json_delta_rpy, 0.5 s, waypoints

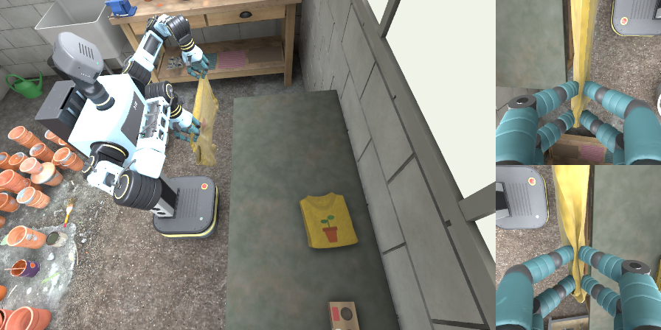R 342 -67 1098, 14 0 -99, 99 0 14, 0, tips 19 -10 129, 19 7 128, -19 9 129, -19 -9 129. L 342 284 1098, 14 0 -99, -99 0 -14, 0, tips 18 11 129, 19 -6 128, -19 -8 129, -19 8 129. Base. Camera 637 -617 1805, -10 50 -86, 99 1 -11

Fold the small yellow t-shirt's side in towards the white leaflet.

{"right": {"position": {"x": 0.3, "y": -0.2, "z": -34.9}, "rotation": {"roll": 0.0, "pitch": 2.1, "yaw": -0.1}, "thumb": {"thumb_x": -0.2, "thumb_y": 22.7, "thumb_z": -13.8}, "index": {"index_x": 0.0, "index_y": -33.0, "index_z": -25.0}, "middle": {"middle_x": 0.0, "middle_y": -35.1, "middle_z": -26.1}, "ring": {"ring_x": 0.0, "ring_y": 34.5, "ring_z": -25.9}}, "left": {"position": {"x": 0.1, "y": -0.3, "z": -35.3}, "rotation": {"roll": -0.2, "pitch": 1.8, "yaw": -0.1}, "thumb": {"thumb_x": 0.3, "thumb_y": -23.9, "thumb_z": -13.9}, "index": {"index_x": 0.0, "index_y": 33.0, "index_z": -26.0}, "middle": {"middle_x": 0.0, "middle_y": 34.9, "middle_z": -26.2}, "ring": {"ring_x": 0.0, "ring_y": -34.9, "ring_z": -26.5}}}
